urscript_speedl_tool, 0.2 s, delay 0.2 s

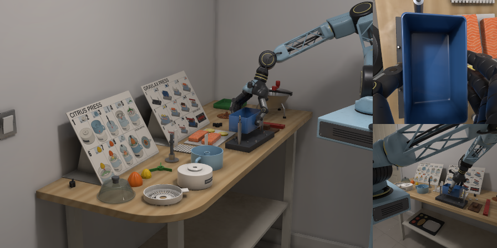R 273 694 2456, -35 90 -25, -80 -14 58, 90, tips 0 -59 176, 30 54 178, 0 54 178, -30 54 178. Base. Camera 813, 0 28 96, 100 0 0

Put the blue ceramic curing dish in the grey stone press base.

speedl(in_tool([-0.033, -0.043, 0.045, -0.01, 0.00, 0.02]), a=5)
rq_move(129)
set_thumb([0.000, 0.000, 0.000])
set_index([0.000, 0.000, 0.000])
set_middle([0.000, 0.000, 0.000])
set_ring([0.000, 0.000, 0.000])
set_base([0.000, 0.000, 0.00])
